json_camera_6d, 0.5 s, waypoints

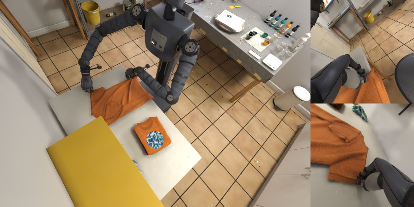R -507 -105 1123, -15 49 86, 14 87 -47, 0, tips 16 39 125, 22 51 126, 4 48 126, -12 47 121, -27 50 110. L -203 -233 1231, -15 43 89, 66 71 -24, 0, tips 15 -36 125, 21 -50 126, 8 -50 126, -13 -47 122, -28 -49 109. Base. Camera 1040, 13 -44 -89
{"right": {"position": [-0.507, -0.105, 1.123], "rotation": [0.979, -0.054, 0.196, 0.143, 0.869, -0.474], "gripper": 0.000, "thumb": [0.016, 0.039, 0.125], "index": [0.022, 0.051, 0.126], "middle": [0.004, 0.048, 0.126], "ring": [-0.012, 0.047, 0.121], "little": [-0.027, 0.050, 0.110]}, "left": {"position": [-0.203, -0.233, 1.231], "rotation": [0.735, -0.555, 0.391, 0.663, 0.711, -0.236], "gripper": 0.000, "thumb": [0.015, -0.036, 0.125], "index": [0.021, -0.050, 0.126], "middle": [0.008, -0.050, 0.126], "ring": [-0.013, -0.047, 0.122], "little": [-0.028, -0.049, 0.109]}, "base": [0.000, 0.000, 0.000]}

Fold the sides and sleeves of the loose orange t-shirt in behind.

{"right": {"position": [-0.497, -0.122, 1.094], "rotation": [0.938, -0.028, 0.345, 0.191, 0.873, -0.448], "gripper": 0.000, "thumb": [0.020, 0.079, 0.102], "index": [0.018, 0.027, 0.114], "middle": [0.005, 0.037, 0.119], "ring": [-0.012, 0.047, 0.121], "little": [-0.027, 0.049, 0.110]}, "left": {"position": [-0.198, -0.234, 1.220], "rotation": [0.744, -0.544, 0.388, 0.650, 0.723, -0.234], "gripper": 0.000, "thumb": [0.020, -0.076, 0.103], "index": [0.019, -0.027, 0.115], "middle": [0.005, -0.038, 0.119], "ring": [-0.013, -0.047, 0.122], "little": [-0.028, -0.049, 0.109]}, "base": [0.000, 0.000, 0.000]}
